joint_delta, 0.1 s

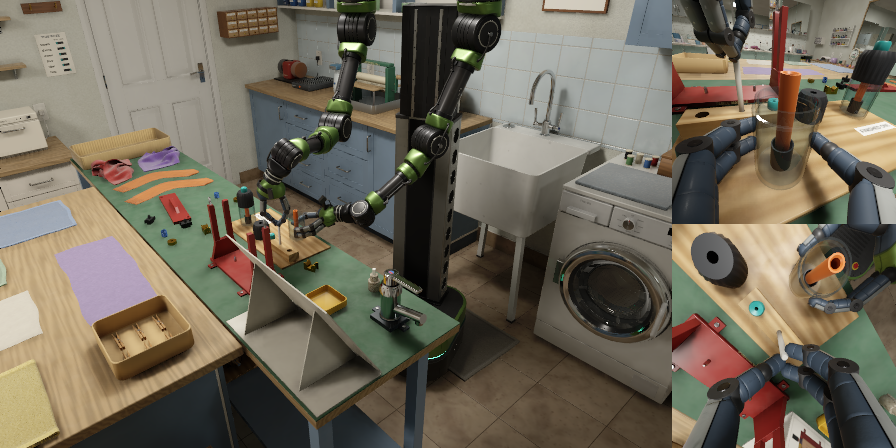R joints -6 30 70 -30 -81 -120, 673 -207 988, -5 8 -100, -57 81 9, 0, tips 0 -7 144, 12 10 147, -12 3 145. L joints -32 20 40 103 -53 -24, 565 -211 911, 71 -67 -21, -68 -73 0, 52, tips 0 34 145, 12 -35 146, -12 -36 146. Torso joints 765. Camera 1754 690 1722, -75 -46 -48, -51 86 -4

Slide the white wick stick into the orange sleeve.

R500503539502464479501t500506498i500492497m500498499 L500500499501500500485t500474492i500522495m500522495
